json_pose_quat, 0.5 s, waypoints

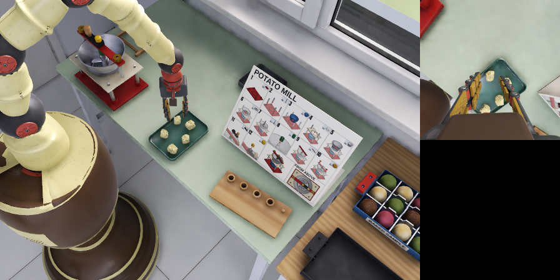R 385 -289 66, 0 1 -100, 42 -91 -1, 47. Base. Camera -389 -692 1254, 50 18 -85, 33 -94 0
{"arm": {"position": [0.385, -0.289, 0.066], "rotation": [0.003, -0.977, -0.213, 0.001], "gripper": 0.047}, "base": [0.000, 0.000, 0.000]}

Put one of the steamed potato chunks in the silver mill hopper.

{"arm": {"position": [0.384, -0.288, 0.040], "rotation": [0.003, -0.976, -0.217, 0.000], "gripper": 0.043}}
